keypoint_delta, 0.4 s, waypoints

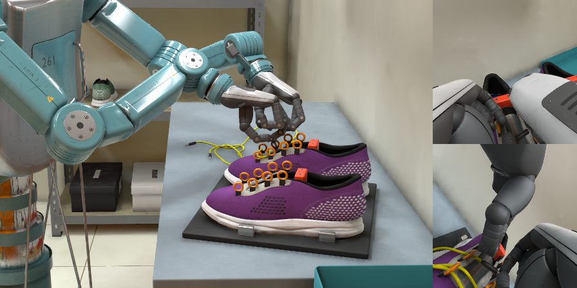R 118 439 1367, 37 89 -29, 92 -39 -4, 0, tips 18 38 106, 19 51 108, 7 45 63. L 126 431 1406, -17 80 -58, -97 -2 26, 7, tips 18 -32 106, 18 -63 108, 6 -44 74. Base. Camera 555, 0 31 95, 100 -1 0

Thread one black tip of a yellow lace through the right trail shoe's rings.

R476504488547484514550471517t501510494i502489493m500500500 L474502489542505494551493496t500500500i500500500m500500500
